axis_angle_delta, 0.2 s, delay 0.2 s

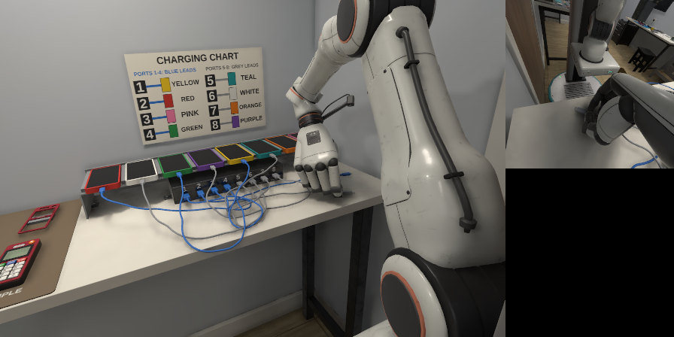R 465 -181 1, -14 -27 -95, -79 60 -5, 0, tips 24 56 155, 27 75 156, 9 62 101, -14 58 90, -30 56 81. Base. Camera -71 268 343, 87 -34 -36, -39 -92 -7

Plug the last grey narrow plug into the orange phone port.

position: -0.1 0.0 2.1; rotation: -0.92 -0.05 -0.39 0.1; thumb: 0.1 0.8 -0.4; index: 0.1 -0.6 -0.3; middle: 0.0 0.0 -0.6; ring: 0.0 0.1 -0.6; little: 0.0 0.2 -0.4
base: 0.0 0.0 0.0
